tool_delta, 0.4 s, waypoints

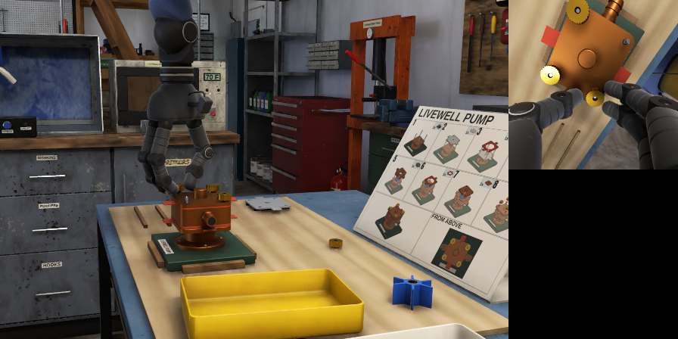R -136 196 1059, 0 100 0, -73 0 -68, 27, tips 0 -26 177, 15 24 178, -15 24 178. Base. Camera 331, 0 16 99, 100 -1 0

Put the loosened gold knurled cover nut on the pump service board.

R501502501500500590501t500500500i500500500m500500500 B500500500
